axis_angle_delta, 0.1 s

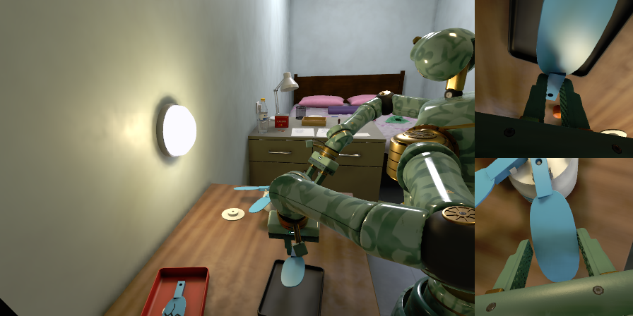R 488 86 850, 23 51 -83, 91 -42 -1, 55. L 279 422 856, 18 -30 -94, 82 58 -2, 17. Base. Camera -99 898 1317, 73 -59 -34, -64 -76 -5

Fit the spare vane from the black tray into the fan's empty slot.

right position: 0.1 0.0 -0.1; rotation: 0.13 0.98 0.16 0.1
left position: 3.8 -3.2 2.3; rotation: 0.00 0.39 0.92 16.5; gripper: 0.0
base: 0.0 0.0 0.0
